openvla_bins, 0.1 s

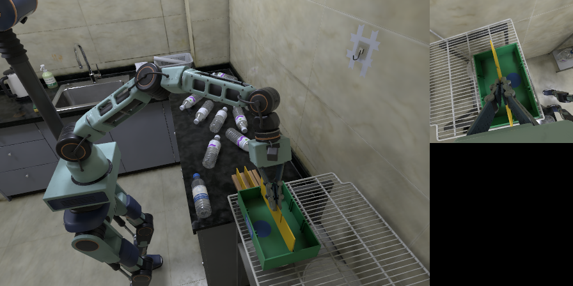R 166 164 692, 16 96 24, -97 19 -13, 2. Base. Camera 941, -6 -76 -65

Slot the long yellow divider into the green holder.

128 133 131 130 128 128 0 128 128 128
